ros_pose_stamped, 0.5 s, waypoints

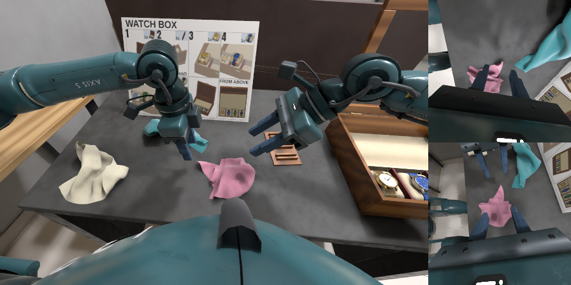R 380 -57 133, 0 65 -76, 100 1 1, 48. L 386 97 85, -1 -14 -99, 100 0 -1, 44. Base. Head 6 49. Camera 107 8 429, 66 7 -75, 10 -100 0
right_pose: {position: {x: 0.3799, y: -0.0571, z: 0.1334}, orientation: {x: -0.659, y: -0.667, z: -0.248, w: 0.244}}
right_gripper: {position: 0.0484}
left_pose: {position: {x: 0.3860, y: 0.0967, z: 0.0847}, orientation: {x: 0.704, y: 0.707, z: -0.053, w: 0.046}}
left_gripper: {position: 0.0443}
base: {forward: 0.0000, left: 0.0000, turn_left: 0.000}
head: {pan: 0.100, tilt: 0.851}

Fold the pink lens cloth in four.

right_pose: {position: {x: 0.3710, y: -0.0707, z: 0.1570}, orientation: {x: -0.628, y: -0.631, z: -0.322, w: 0.323}}
left_pose: {position: {x: 0.3859, y: 0.0701, z: 0.0545}, orientation: {x: 0.704, y: 0.707, z: -0.054, w: 0.048}}
base: {forward: 0.0000, left: -0.0001, turn_left: 0.000}
head: {pan: 0.101, tilt: 0.851}
